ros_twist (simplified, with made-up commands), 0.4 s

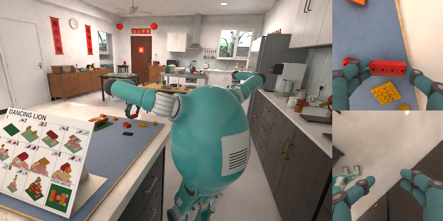R 362 -661 121, -1 -1 -100, -4 -100 1, 45, tips 0 -32 146, 12 30 146, -12 31 147. L 535 207 60, -1 1 -100, 39 -92 -1, 57, tips 0 37 145, 12 -37 147, -12 -37 147. Base. Camera -629 620 502, 82 -49 -31, -50 -86 4

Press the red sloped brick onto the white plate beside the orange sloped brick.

right_twist: {linear: {x: 0.000, y: 0.000, z: 0.000}, angular: {x: 0.00, y: 0.00, z: 0.00}}
right_gripper: {position: 0.045}
right_thumb: {thumb_x: 0.000, thumb_y: 0.000, thumb_z: 0.000}
right_index: {index_x: 0.000, index_y: 0.000, index_z: 0.000}
right_middle: {middle_x: 0.000, middle_y: 0.000, middle_z: 0.000}
left_twist: {linear: {x: 0.016, y: 0.092, z: 0.047}, angular: {x: 0.00, y: 0.00, z: 0.72}}
left_gripper: {position: 0.042}
left_thumb: {thumb_x: 0.000, thumb_y: 0.000, thumb_z: 0.000}
left_index: {index_x: 0.000, index_y: 0.000, index_z: 0.000}
left_middle: {middle_x: 0.000, middle_y: 0.000, middle_z: 0.000}
cmd_vel: {linear: {x: 0.000, y: 0.000}, angular: {z: 0.000}}
